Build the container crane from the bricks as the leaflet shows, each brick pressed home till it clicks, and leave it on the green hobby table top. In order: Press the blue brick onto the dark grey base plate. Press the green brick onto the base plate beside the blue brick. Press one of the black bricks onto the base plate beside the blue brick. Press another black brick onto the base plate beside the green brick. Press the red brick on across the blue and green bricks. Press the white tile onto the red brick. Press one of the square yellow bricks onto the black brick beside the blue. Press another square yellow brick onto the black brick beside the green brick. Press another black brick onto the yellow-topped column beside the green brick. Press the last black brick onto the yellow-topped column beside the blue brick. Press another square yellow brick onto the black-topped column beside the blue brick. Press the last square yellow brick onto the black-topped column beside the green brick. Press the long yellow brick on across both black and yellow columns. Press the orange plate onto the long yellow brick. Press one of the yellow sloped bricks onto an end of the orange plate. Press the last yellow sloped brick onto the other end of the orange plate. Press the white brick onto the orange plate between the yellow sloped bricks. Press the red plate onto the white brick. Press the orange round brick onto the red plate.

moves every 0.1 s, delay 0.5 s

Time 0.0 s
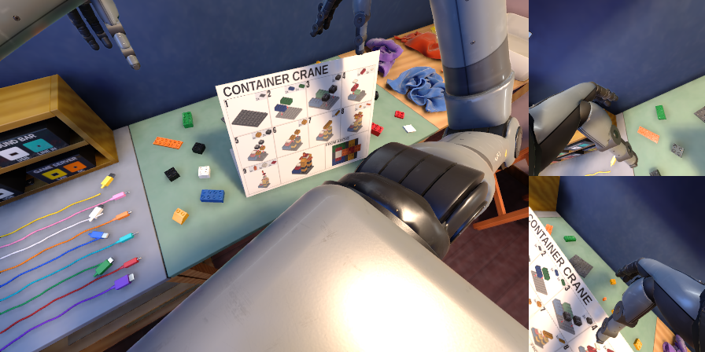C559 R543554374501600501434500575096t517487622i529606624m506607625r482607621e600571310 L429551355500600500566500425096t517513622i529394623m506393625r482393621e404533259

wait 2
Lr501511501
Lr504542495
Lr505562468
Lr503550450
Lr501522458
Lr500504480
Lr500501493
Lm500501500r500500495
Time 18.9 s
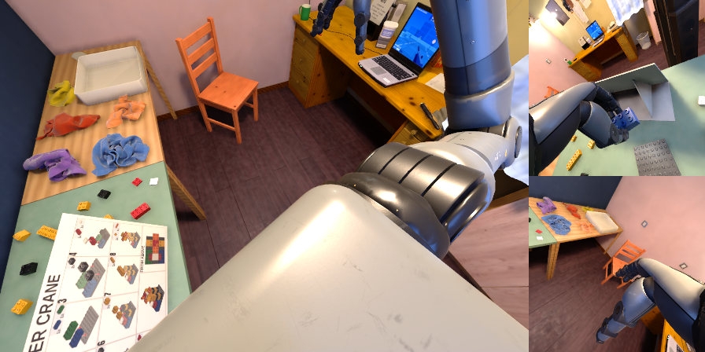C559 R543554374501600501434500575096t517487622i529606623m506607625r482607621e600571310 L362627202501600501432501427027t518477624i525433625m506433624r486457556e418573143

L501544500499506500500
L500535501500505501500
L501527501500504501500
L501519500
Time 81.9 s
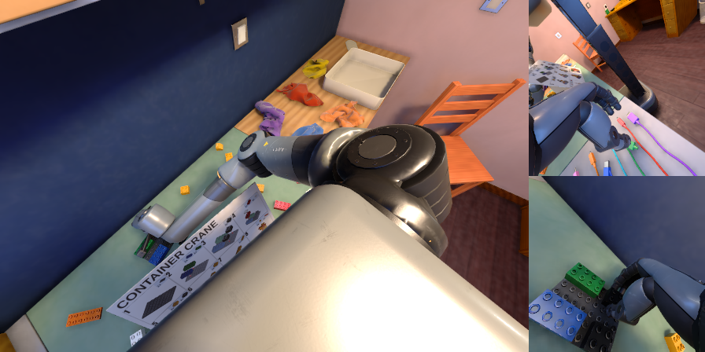C559 R398678301498600503407497537025t517524623i525566625m506566624r486543557e499594322 L396660134500600500417500444050t517487624i527420625m506420624r487460567e451571131

R500499501t501508499i500496499m500496499
R500498501t500499500i500501500m500501500
R500497500t500499500
R500494500t500499500i500502500m500502500
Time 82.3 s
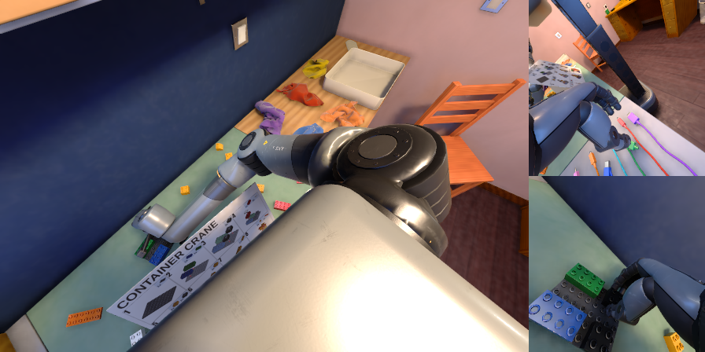C559 R398678301498600503407497537025t517524623i525566625m506566624r486543557e499593322 L396660134500600500417500444050t517487624i527420625m506420624r487460567e451571130

R500490500t500499500i500502500m500502500
R500486500t500496500i501506500m500506500r500499501
R500482500t500491500i501511500m500511500r500499505
R500476502500496500500t500490500i501512500m500512500r500497507
R501470503500492500500r500498507e502479519
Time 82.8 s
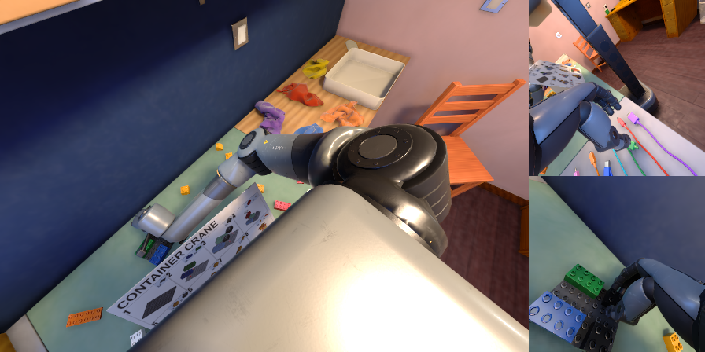C559 R398677301498600503407497537030t517521624i525568625m506568624r486543557e499593323 L396660134500600500417500444050t517487624i527420625m506420624r487460567e451571130

R502462504500488500500t500497500m500504500r500499505e503470524
R502455505500485500500
R501449506500484499500
R501447507500484499500
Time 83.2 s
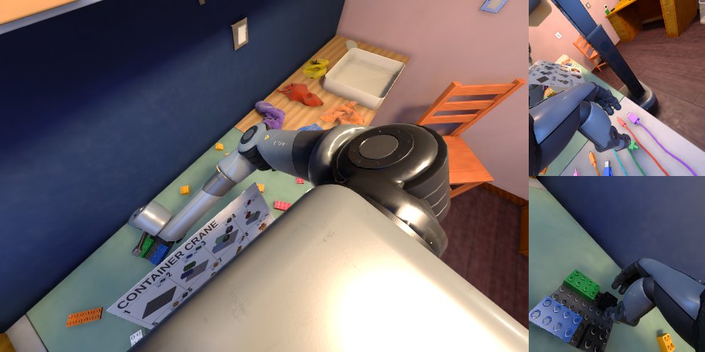C559 R398670301498600503407497536045t517515624i526577625m506576625r487542560e500589327 L396660134500600500417500444050t517487624i527420625m506420624r487460567e451571131

R501447510500483500500e504451519
R499449515499483500500
R496455524499484499500
R494464533500484499500
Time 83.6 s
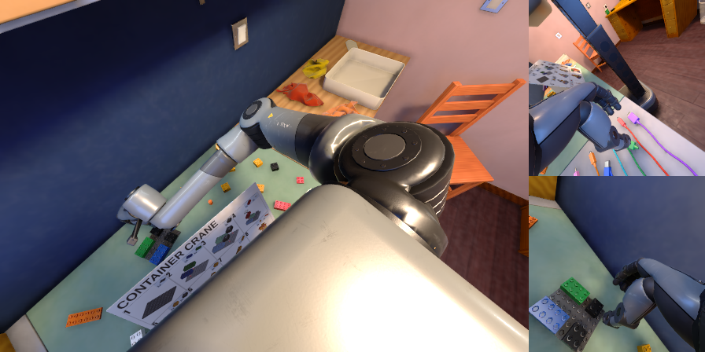C559 R399653303498600503402497518055t516511624i527582625m506582624r487540566e502575337 L396660134500600500417500444050t517487624i527420625m506420624r487460567e451571130

R500480541500484500500 L500500500
R512495544500485500500
R528504538500485500500
R541507530500484500500
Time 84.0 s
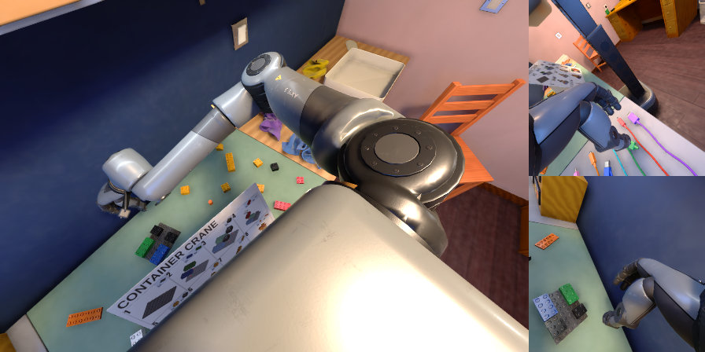C559 R399631308498600503400498493055t516511624i527582625m506582624r487540566e504554344 L396660134500600500417500444050t517487624i527420625m506420624r487460567e451571131

R548509523500484500500
R550510519500483500500e539506509 Le500501500
R551510516500483499500e538507507
R551510514501484499500e537505503
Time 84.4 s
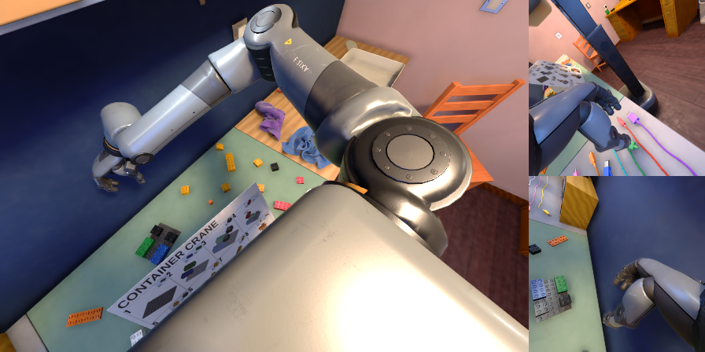C559 R402624325499600503405500470055t516511624i527582625m506582624r487540566e510544347 L396660134500600500417500444050t517487624i527420625m506420624r487460567e451571131

R551510513501484499500
R552510512500483499500
R553510511500483498500
R553511511500483498500
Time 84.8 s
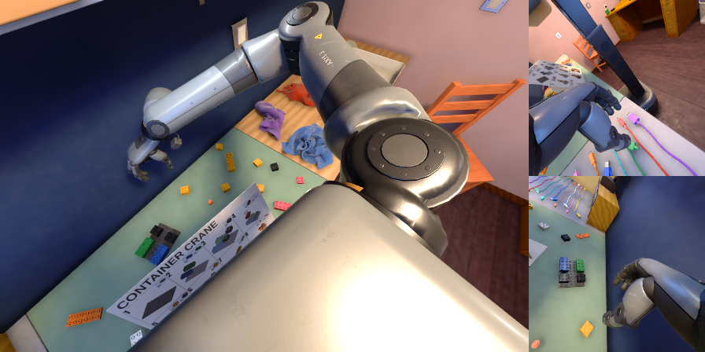C559 R422628335498600502415499448055t516511624i527582625m506582624r487540566e526547351 L396660134500600500417500444050t517487624i527420625m506420624r487460567e451571130

R552512509500483499500e526499496
R552512506500483499500
R553513504500484498500
R554514502500484498500
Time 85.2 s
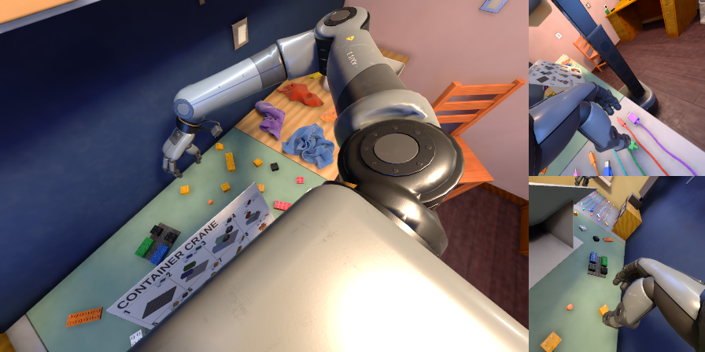C559 R444631340498600502430500429055t516511624i527582625m506582624r487540566e542549351 L396660134500600500417500444050t517487624i527420625m506420624r487460567e451571130

R553515499500484499500
R552515496500485499500
R550517491500487499500e522495491
R548518485500490499500e520494491
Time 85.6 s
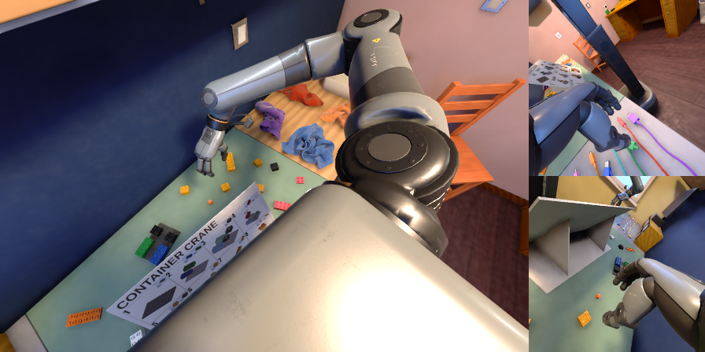C559 R466636344498600502449501414055t516511624i527582625m506582624r487540566e554548349 L396660134500600500417500444050t517487624i527420625m506420624r487460567e451571130

R545519478e522493489
R542520474e522494488
R539522472e518497489
R536525472e514501491
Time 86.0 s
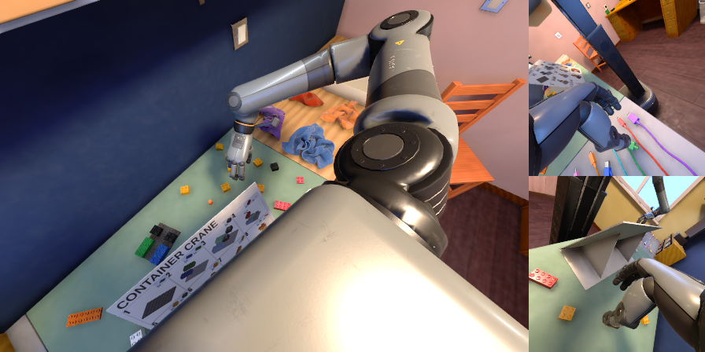C559 R488642343499600502470502405055t516511624i527582625m506582624r487540566e565546345 L396660134500600500417500444050t517487624i527420625m506420624r487460567e451571130

R529527478e508506495
R521529485
R511528491
R504524497
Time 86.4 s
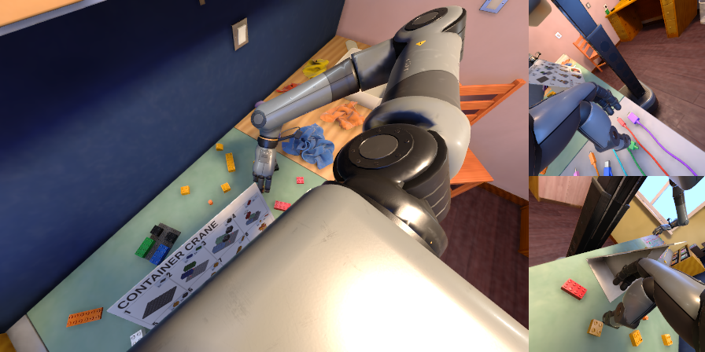C559 R507652333499600502476502403055t516511624i527582625m506582624r487540566e574544340 L396660134500600500417500444050t517487624i527420625m506420624r487460567e451571131

R500519500
R500514500
R500509500
R500505500
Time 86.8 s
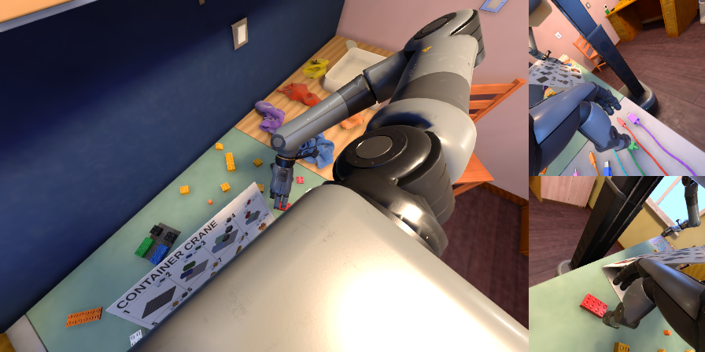C559 R519663325500600501476501403055t516511624i527582625m506582624r487540566e576548339 L396660134500600500417500444050t517487624i527420625m506420624r487460567e451571131

hold
R500500500
hold
hold
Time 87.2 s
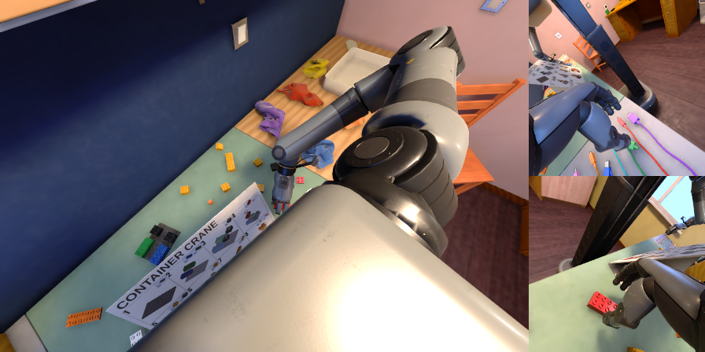C559 R519671324500600501476501403055t516511624i527582625m506582624r487540566e574552340 L396660134500600500417500444050t517487624i527420625m506420624r487460567e451571130

hold
R499509501500499499500t500506500i500495500m500495500
R499518501499498499500
R499518501499498500500t500505500i500495500m500495500
R499513501t500504500i500495500m500495500
R500509500t500504500i500495500m500495500
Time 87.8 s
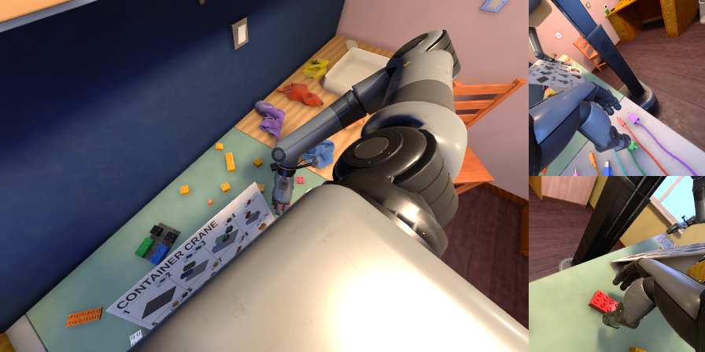C559 R519672324500600501476501403055t516511624i527582625m506582624r487540566e573553340 L396660134500600500417500444050t517487624i527420625m506420624r487460567e451571130

Rt500504500i500495500m500495500
R500501500t500504500i499495500m500495500
Rt500505500i499495500m500495500
Rt500505500i499494500m500495500
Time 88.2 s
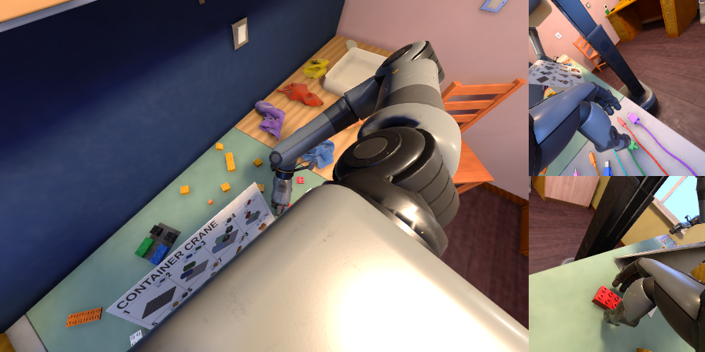C559 R518679325500600500478500402043t517517624i526576625m506576625r487540566e570558341 L396660134500600500417500444050t517487624i527420625m506420624r487460567e451571130

Rt500505500i499494500m500495500
R500497500t500502500i500499500m500499500
R500493500t501507498i500498499m500498499r500500499
R500489500t501511497i500496498m500497498r500500497
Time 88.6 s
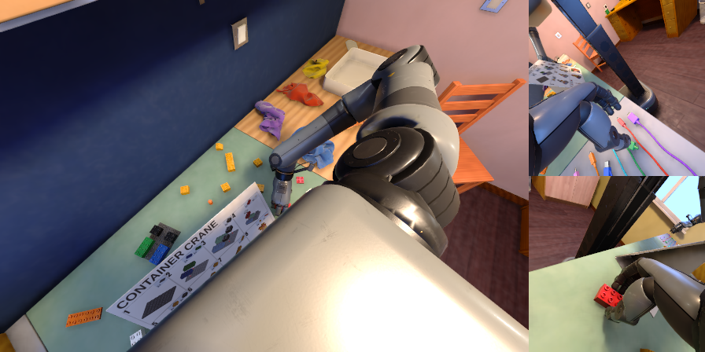C559 R518680325500600501478501402031t517522624i526570625m506569625r487540566e570559342 L396660134500600500417500444050t517487624i527420625m506420624r487460567e451571131

R500488500t501512497i500495498m500496498
R500492500i500494499m500495498r500500497
Rr500500497
Rr500500497
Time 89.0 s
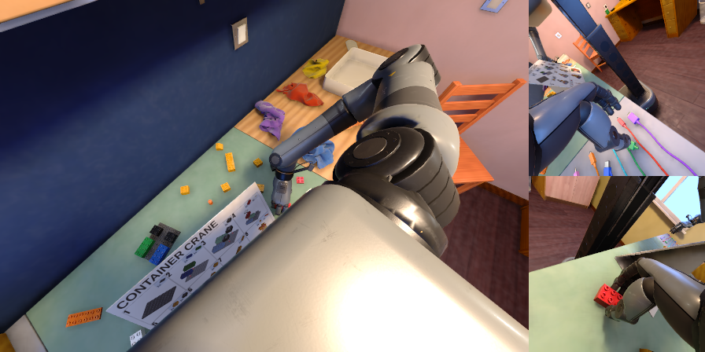C559 R518678325500600501478501402029t517523624i525568625m506568625r487540566e570558342 L396660134500600500417500444050t517487624i527420625m506420624r487460567e451571130

hold
R501499500r500500497
R501490500e501491500
R498480501500501500500
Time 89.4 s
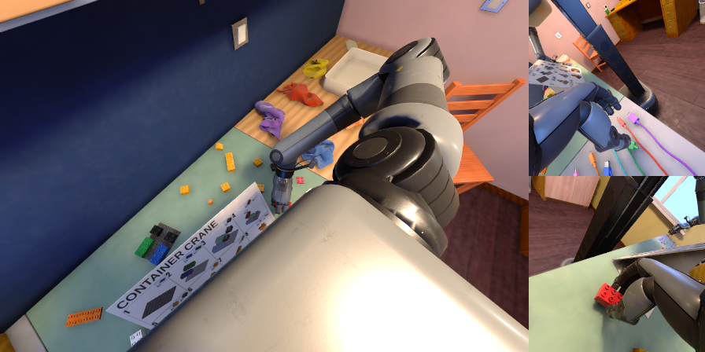C559 R518675325500600501478501402027t517524623i525568625m506568624r487540562e572556341 L396660134500600500417500444050t517487624i527420625m506420624r487460567e451571131

R488475505r500501499
R478475510500501500500
R465482517500501500500
R454490521499502500500r500501499
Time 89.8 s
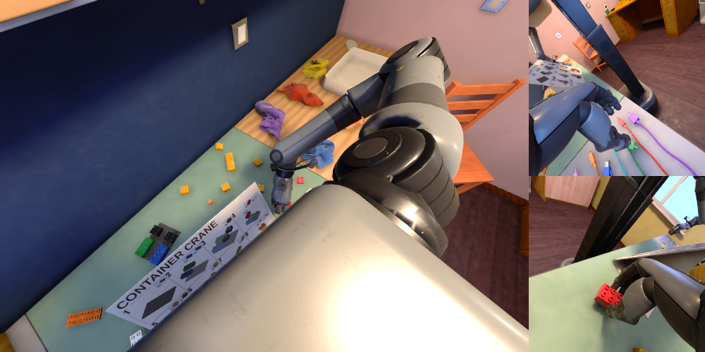C559 R519673325500600501478501402027t517524623i525568625m506568624r487540559e572554341 L396660134500600500417500444050t517487624i527420625m506420624r487460567e451571130

R449495519499502500500e468514514
R447497516
R446497511500501500500
R446496505500502500500
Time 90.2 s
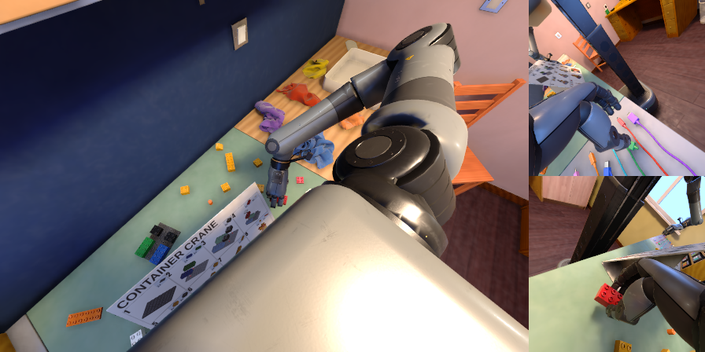C559 R510664329500600501477501403027t517524623i525568625m506568624r487541558e570551342 L396660134500600500417500444050t517487624i527420625m506420624r487460567e451571131

R447496501
R446497497501502501500e460511505
R446497493e459508503
R447496489500502501500
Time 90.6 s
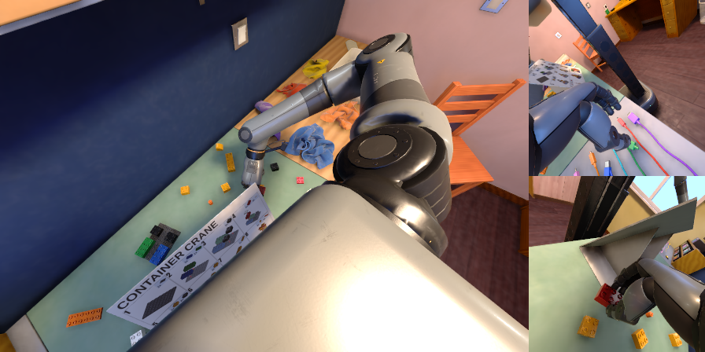C559 R487662336500600500474500403027t517524623i525568625m506568624r487542557e556558347 L396660134500600500417500444050t517487624i527420625m506420624r487460567e451571130

R449496484
R450496481500502500500
R451496477e461506493
R453497474501502501500e461505491
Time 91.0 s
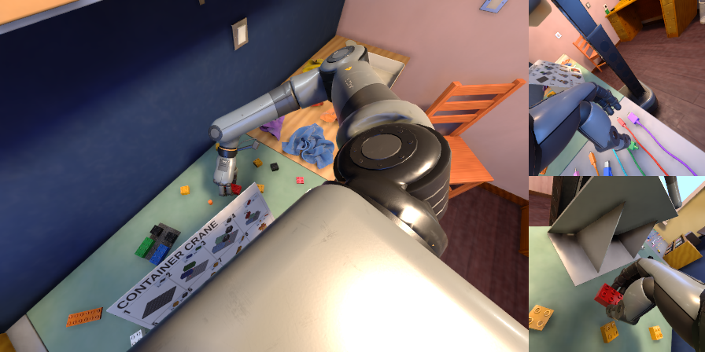C559 R464660335500600501472501404027t517524623i525568625m506568624r487542557e539563350 L396660134500600500417500444050t517487624i527420625m506420624r487460567e451571130

R455497470e463505489
R457496467500502501500e464504487
R459496465
R462496463500501501500
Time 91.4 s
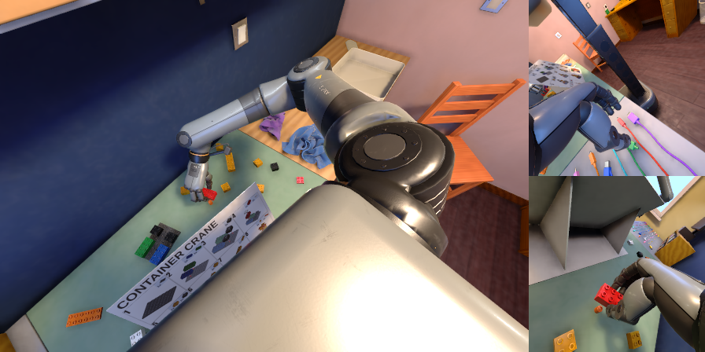C559 R441658327500600500470501405027t517524623i525568625m506568624r487542557e522567347 L396660134500600500417500444050t517487624i527420625m506420624r487460567e451571130

R465496459500502500500
R467496457e469501480
R469497456500502501500e468501478
R472500456e473501477
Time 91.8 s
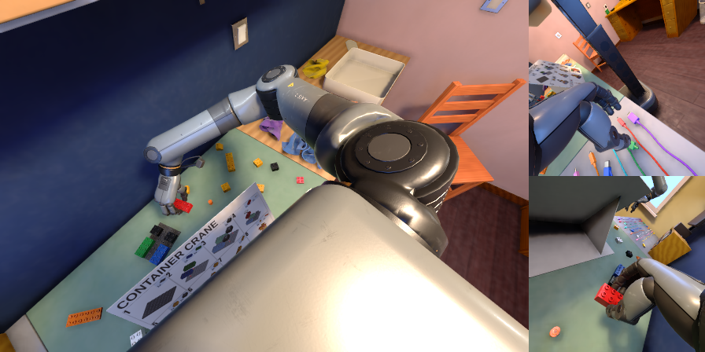C559 R423657313500600501467501406027t517524623i525568625m506568624r487542557e506569342 L396660134500600500417500444050t517487624i527420625m506420624r487460567e451571130

R477509462500501501500
R483517472500502501500
R492523485
R498523495
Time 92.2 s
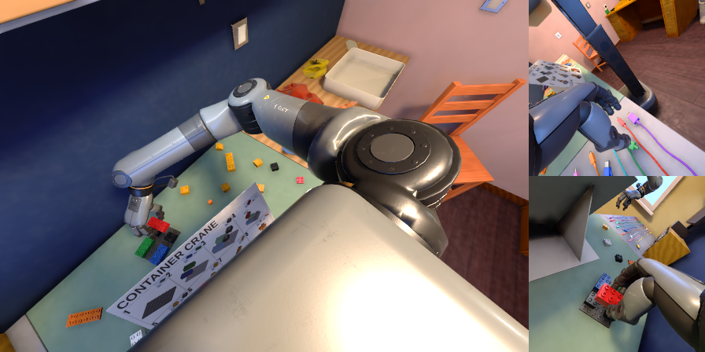C559 R408656295500600501465501406027t517524623i525568625m506568624r487542557e492571333 L396660134500600500417500444050t517487624i527420625m506420624r487460567e451571130

R500519500
R500513501500501500500
R500508501
R500505500
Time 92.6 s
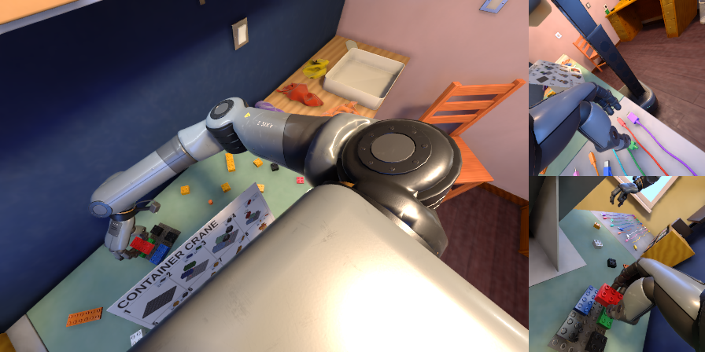C559 R400662283499600501463501407027t517524623i525568625m506568624r487542557e485576323 L396660134500600500417500444050t517487624i527420625m506420624r487460567e451571131

hold
hold
hold
hold
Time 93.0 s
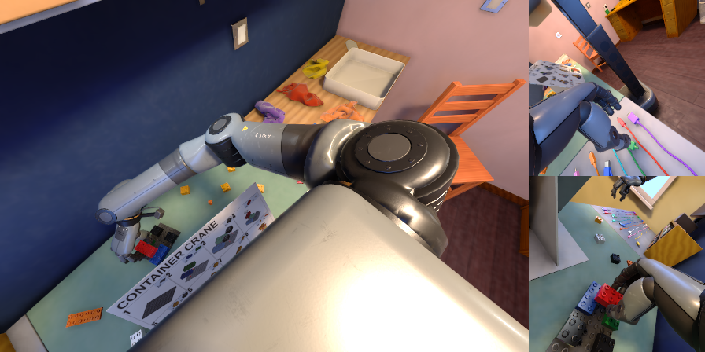C559 R400669283500600501462501407027t517524623i525568625m506568624r487542557e484580319 L396660134500600500417500444050t517487624i527420625m506420624r487460567e451571130

hold
R500505500499499500500t502517496i499490497m500491497
R501509500499498500500t503527492i499485495m500487495
R501509500t503528491i499485495m500487495r500501500
R500506500i499485495m500487495
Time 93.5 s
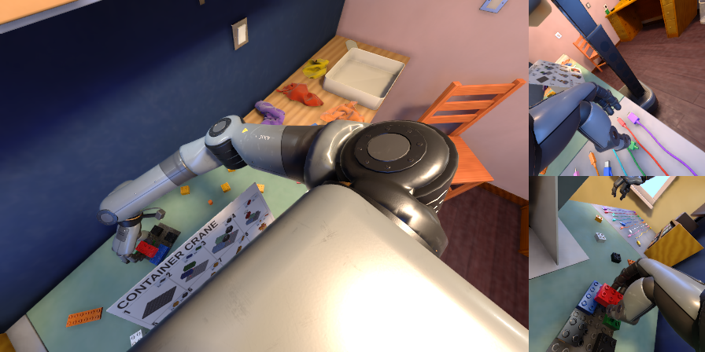C559 R400669283499600501462501407027t517524623i525568625m506568624r487542557e484580319 L396660134500600500417500444050t517487624i527420625m506420624r487460567e451571130

Rt503528491
hold
hold
R500505500
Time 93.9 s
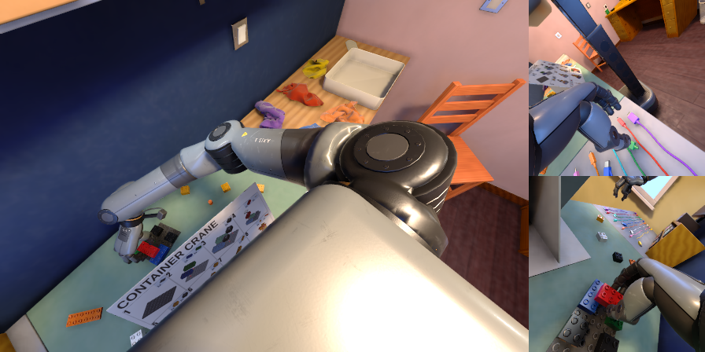C559 R400672283499600500464500407026t516524623i525567624m506567624r486542557e483582316 L396660134500600500417500444050t517487624i527420625m506420624r487460567e451571131

R501508500
R501509500
R500510500
R501512501
R501513501500500499500e497503492
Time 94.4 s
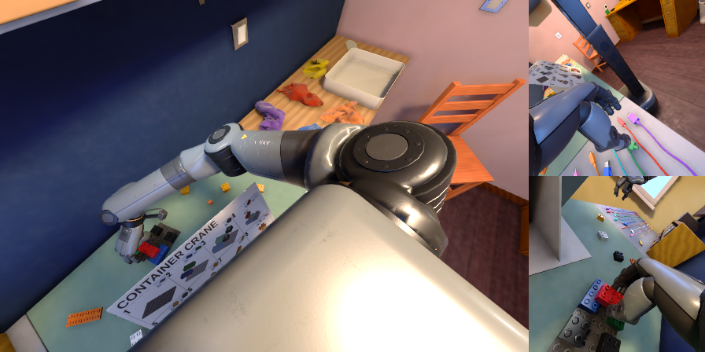C559 R400673283499600500464500407025t516525623i525566624m506567624r486543557e483583315 L396660134500600500417500444050t517487624i527420625m506420624r487460567e451571131

hold
hold
R501503501
R501500501
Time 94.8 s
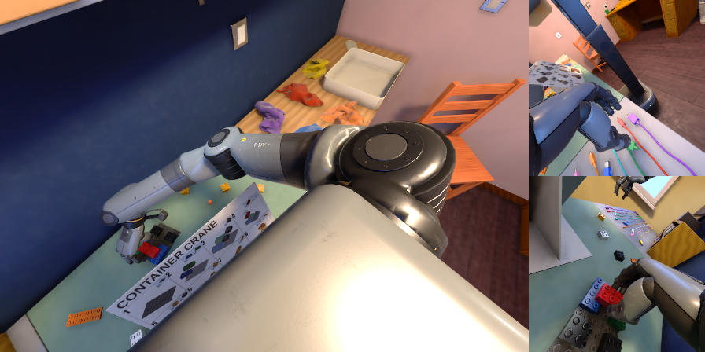C559 R399674283499600500464500407025t516524623i525566624m506566624r486543557e482584314 L396660134500600500417500444050t517487624i527420625m506420624r487460567e450571131

R501497501
R501494501t505529491i499486496m500488496
R500494500
hold
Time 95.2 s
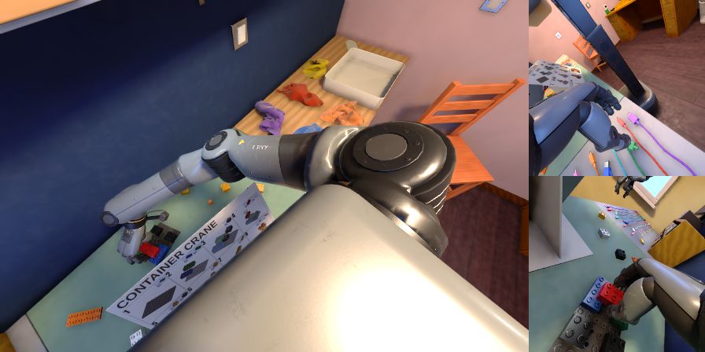C559 R400676283500600500464500407025t516524623i525566624m506566624r486543557e482584313 L396660134500600500417500444050t517487624i527420625m506420624r487460567e450571131

hold
hold
R500503500t503522494i499489497m500490497
R500505500t501508499i500496499m500497499
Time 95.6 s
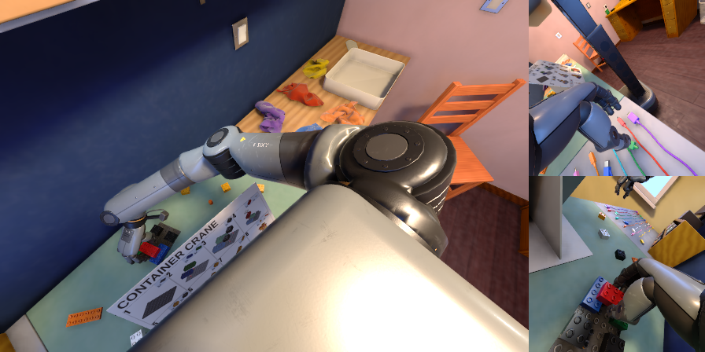C559 R400674283500600500464500407026t516524624i525566624m506567624r486543557e483583315 L396660134500600500417500444050t517487624i527420625m506420624r487460567e451571130

Rt500499500i500501500m500501500
R500498500t500499500
R500491500t500499500i500502500m500502500
R500484501t500499500i500502500m500502500
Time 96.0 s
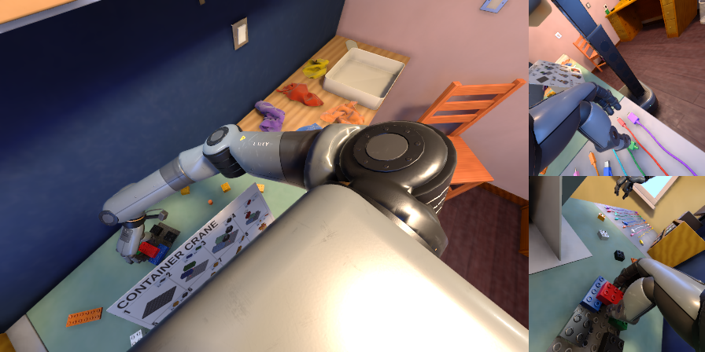C559 R400674283500600500464500407026t516524624i525567624m506567624r486543557e483583315 L396660134500600500417500444050t517487624i527420625m506420624r487460567e451571131

R501481501t500495500i501506500m500506500r500499501
R501482500t500491500i501510500m500511500r500499505
R501489500t501490500i501511500m500512500r500497506
Rr500498507
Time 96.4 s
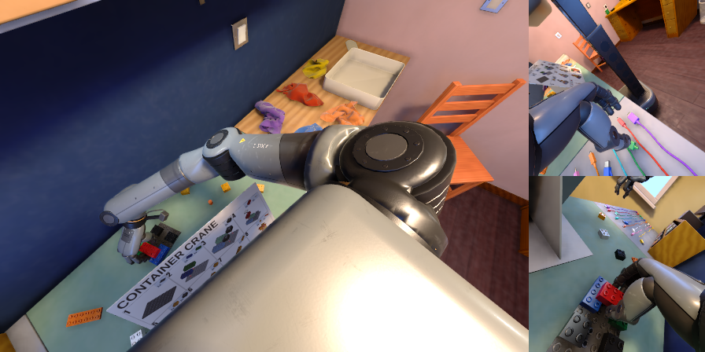C559 R400674283500600500464500407030t516522624i525568625m506568625r486543557e483583315 L396660134500600500417500444050t517487624i527420625m506420624r487460567e451571131

Rr500499505
hold
Ri500501500
R500500500t499498500i500504501m500495498r500500501
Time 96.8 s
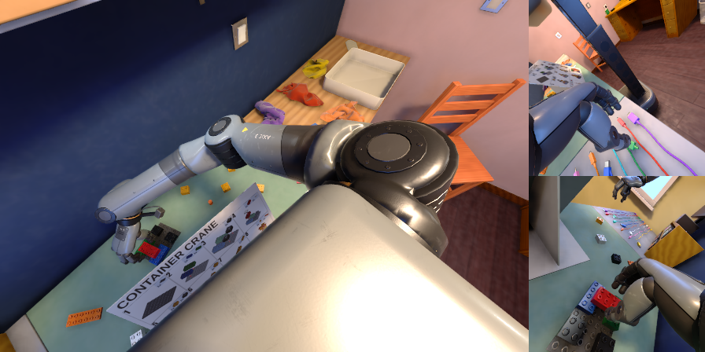C559 R400667283500600501464500407045t516516624i526577625m506577625r487542560e484579320 L396660134500600500417500444050t517487624i527420625m506420624r487460567e451571130

Rt500490500i501511501m500482490
Rt500483500i502515501m500469473
Rt501481498i502518498m500469462
Rt500486498m500482464
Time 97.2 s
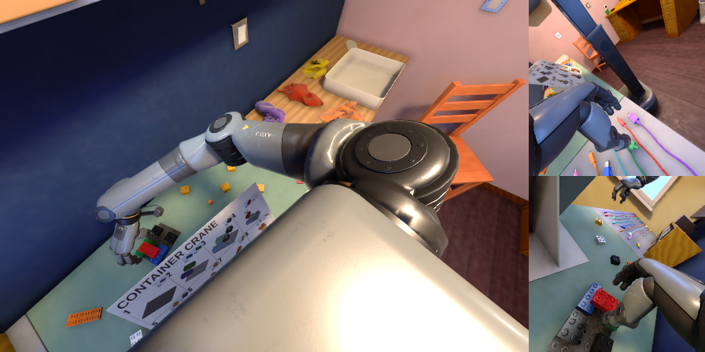C559 R400667283500600500464500407055t517511624i527582625m506583625r487540566e484579320 L396660134500600500417500444050t517487624i527420625m506420624r487460567e451571131

Rm500493479
hold
Rm500499497
hold
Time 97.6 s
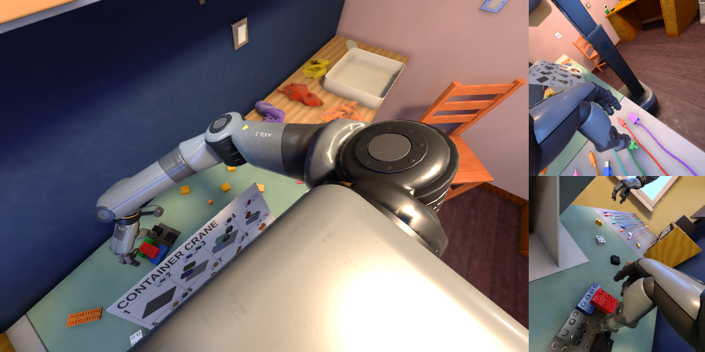C559 R400667283500600500464500407064t517494624i528599626m506551597r487540567e484579320 L396660134500600500417500444050t517487624i527420625m506420624r487460567e451571131

Rm500500499
hold
hold
hold
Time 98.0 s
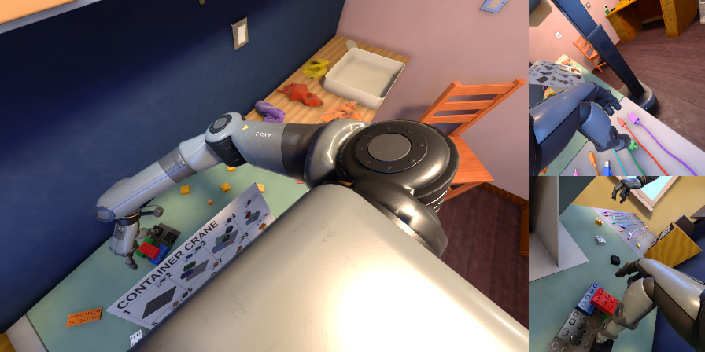C559 R400667283500600500464500407071t517487622i529605624m506544575r487540567e484579320 L396660134500600500417500444050t517487624i527420625m506420624r487460567e451571130

R500490500500501500500t500512502i499490501e499491506
R501480502500503500500t500517500i498484501e503484515
R507476513500504500500t500516496i499486498e510482523
R515479525499505500500t500513490i499488491e520483529
R523486537499505500500t500513486i499488485e527486531
R527494545500505500500t500509491i499491491
R529500548500505500500t500504499i500496500m500500499r500500499
R530502547500505500500t500499498i500500497m500501500r500500501e534495522
